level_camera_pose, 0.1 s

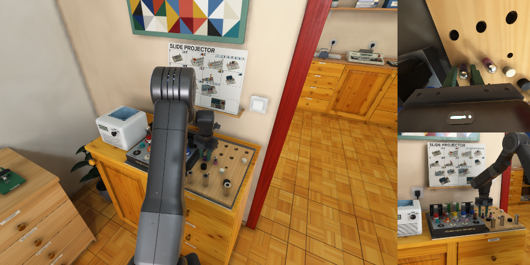R 32 646 695, 0 100 0, 79 0 -61, 33. Base. Camera 689, 0 58 81, 100 0 0
R508661424500600500579500439033 B500500500

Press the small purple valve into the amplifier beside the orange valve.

R508661424500600500579500439000
